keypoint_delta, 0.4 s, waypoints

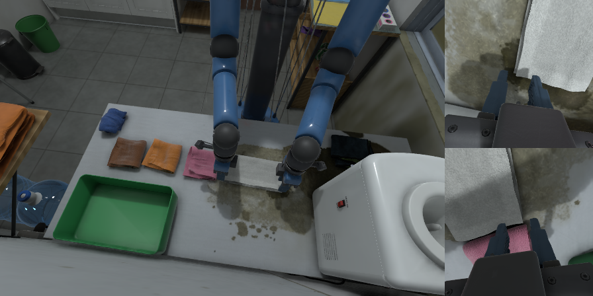R 15 727 269, -3 99 -13, -20 -13 -97, 32. L 239 727 227, -2 99 -14, 16 14 98, 32. Base. Camera 1540, 2 89 46, 100 -2 0

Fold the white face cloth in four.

R450459525520501510461500509 L499501510483499516530503507 B500500500
